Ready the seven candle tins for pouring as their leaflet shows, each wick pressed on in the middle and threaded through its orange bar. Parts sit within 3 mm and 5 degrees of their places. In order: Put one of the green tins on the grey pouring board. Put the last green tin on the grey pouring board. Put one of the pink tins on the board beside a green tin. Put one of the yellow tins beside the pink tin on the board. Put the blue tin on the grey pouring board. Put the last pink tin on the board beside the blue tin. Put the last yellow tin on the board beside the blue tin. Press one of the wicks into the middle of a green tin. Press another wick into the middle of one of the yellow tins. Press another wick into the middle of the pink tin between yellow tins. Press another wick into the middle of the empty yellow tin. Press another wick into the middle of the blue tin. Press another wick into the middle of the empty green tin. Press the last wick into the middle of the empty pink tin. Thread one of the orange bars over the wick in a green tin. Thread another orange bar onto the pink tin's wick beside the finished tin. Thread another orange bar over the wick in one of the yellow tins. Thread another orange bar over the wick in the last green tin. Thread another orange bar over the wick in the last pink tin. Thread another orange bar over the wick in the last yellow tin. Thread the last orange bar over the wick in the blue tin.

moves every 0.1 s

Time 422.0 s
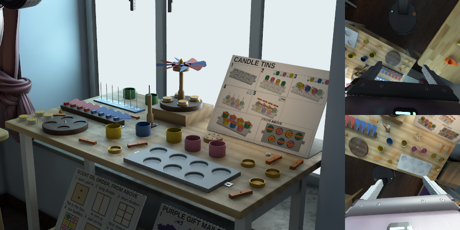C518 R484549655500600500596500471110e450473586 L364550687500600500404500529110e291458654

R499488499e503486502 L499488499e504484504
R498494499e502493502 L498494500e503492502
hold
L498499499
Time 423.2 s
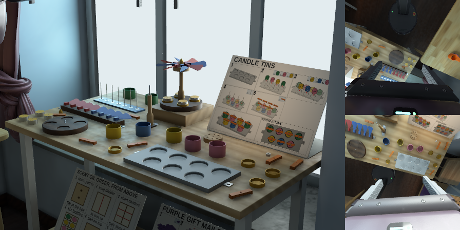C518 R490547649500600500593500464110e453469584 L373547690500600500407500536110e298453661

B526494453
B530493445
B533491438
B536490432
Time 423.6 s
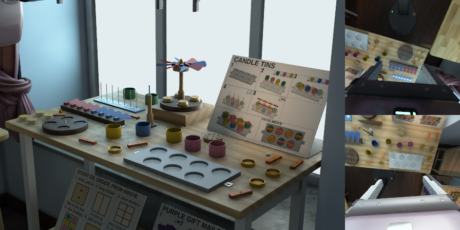C518 R506547634500600500585500448110e456469577 L397548695500600500415500552110e316453679

B538490428
B540489425
R499499500 B541488423
B542488422
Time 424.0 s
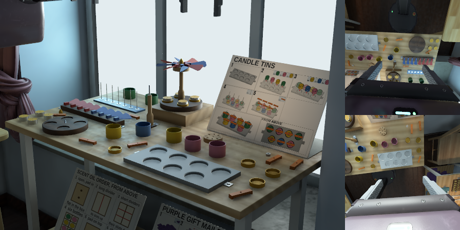C518 R519547613500600500573500431110e459469566 L426548695500600500427500569110e347453698

B542489422
B540489424
B538489427
B536490432
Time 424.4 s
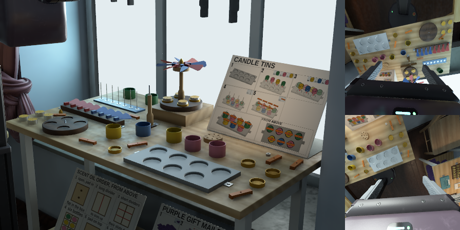C518 R530547586500600500555500416110e460469554 L458548688500600500445500584110e381453709

B534492437
B530493444
B526493452
B522494460
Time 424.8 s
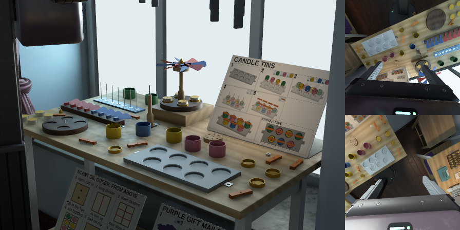C518 R533547563500600500537500407110e458469546 L482548677500600500462500593110e408453712

B517496469
B512498478
B506499488
hold
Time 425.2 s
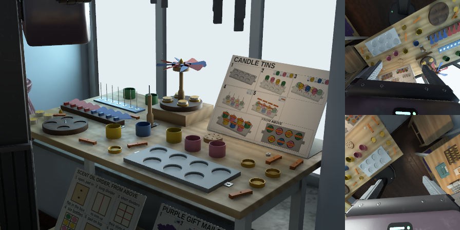C518 R533547556500600500532500405110e457469542 L489548672500600500468500595110e419453712

hold
hold
hold
hold
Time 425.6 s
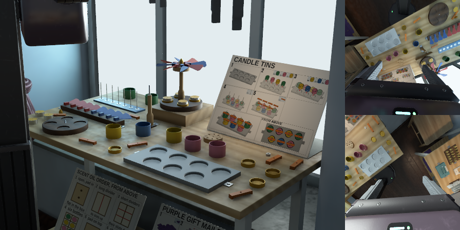C518 R532547556500600500532500405110e457469543 L488547673500600500468500595110e420453712

hold
hold
hold
hold
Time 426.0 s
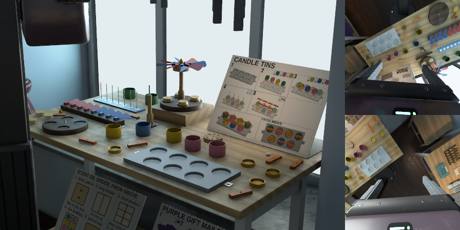C518 R533547556500600500532500405110e457469543 L488548672500600500468500595110e420453712

L502502508500496500466e508503504
L508506516500492500500e515507511
R500500501 L514510525500489500500e519511517
L518513532500485500500e519512516
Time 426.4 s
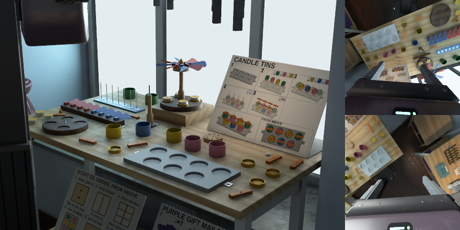C518 R533547556500600500532500405110e458469543 L493551680499600500455500589092e424456717

L519516534500483500500e517511512
L518518534500482499500
L517520534501482499500
L515522533501482500500
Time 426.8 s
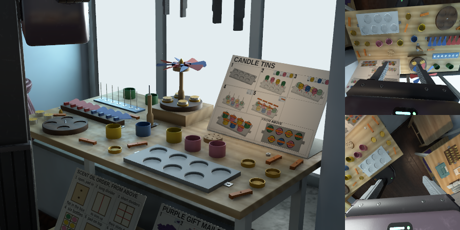C518 R533547556500600500532500405110e457469542 L502560696499600500432500574076e431461723

L514524533500483499500
L513525534500483499500e517521520
L509525535500482500500e517526526
L505526535500482500500e514530530
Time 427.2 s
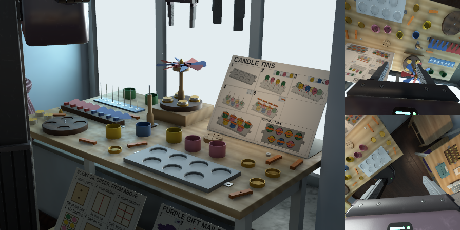C518 R533547556500600500532500405110e457469542 L507571711499600500415500552076e438470731

L502525536501482499500e509533532
L499523537501482499500e505535532
L497521538500483500500e501531527
L496520538500483500500e498527523
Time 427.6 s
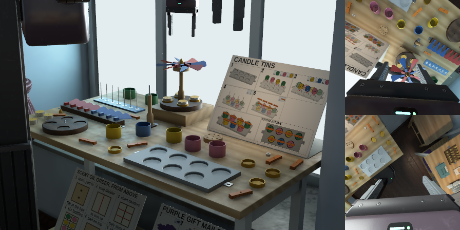C518 R533547556500600500532500405110e457469542 L508582727500600500404500527076e439484746

L494520539501482500500e495525521
L493519539501482499500
L492518539500483499500
L491516540500483500500e492520515
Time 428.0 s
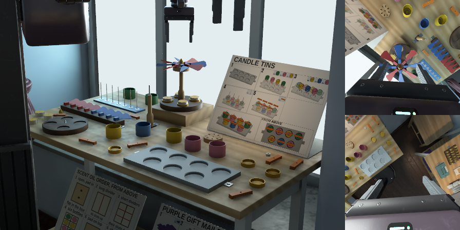C518 R533547556500600500532500405110e457469542 L505590745500600500400500500076e435493754

L489516540500482500500e492521515
L488515540500482500500
L488514540501482500500
L487513539501482500500e492516509
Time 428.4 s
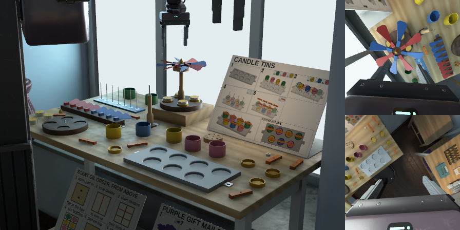C518 R533547556500600500532500405110e457469542 L500597763499600500404499472076e430501760

L486512540500483499500e490518510
L485511540500483499500e492515508
L484511540500482500500
L484510539500482500500
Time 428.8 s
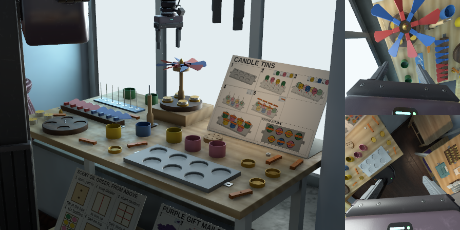C518 R532547556500600500532500405110e457469542 L494602778500600500413500450076e425507764

L483510539501483500500
L482510538501483500500e497515504
L481511537500482500500
L479512537500482500500
